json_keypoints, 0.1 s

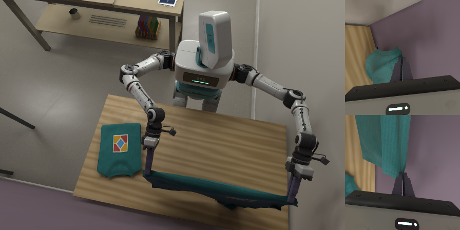R 722 -155 428, 85 2 -53, 53 1 85, 5. L 704 469 428, 84 3 -54, 54 2 84, 4. Base. Camera 824 -18 1384, -38 -8 -92, -21 98 0
{"right": {"points": [620.5, -157.8, 492.3, 715.4, -155.0, 417.9, 728.5, -154.7, 438.6]}, "left": {"points": [603.0, 465.5, 492.8, 710.6, 468.9, 438.6, 697.6, 468.5, 418.1]}, "base": [0.0, 0.0, 0.000]}

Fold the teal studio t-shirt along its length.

{"right": {"points": [597.1, -159.2, 475.2, 686.9, -156.8, 395.0, 698.9, -156.4, 411.0]}, "left": {"points": [578.7, 463.5, 476.7, 682.0, 466.7, 414.3, 666.5, 466.1, 394.0]}, "base": [-0.1, 0.0, 0.000]}
